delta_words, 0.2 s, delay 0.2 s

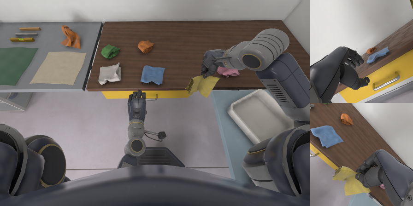R 206 410 343, 0 100 0, -20 0 98, 0, tips 17 37 124, 21 50 125, 5 46 125, -12 47 122, -28 49 109. L -59 543 288, 0 70 72, 0 72 -70, 42, tips 15 -18 124, 21 -76 125, 4 -75 125, -12 -76 122, -27 -78 109. Base. Head 0 63. Camera 1383, 0 89 45, 100 0 0

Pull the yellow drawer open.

R down 1 away 1 open 1t504537480i497477488m499490494r500500500l500501500 L down 29 tipaway 0 open 1t500500500i500499500m500500500l500500501 B500500500 E500500
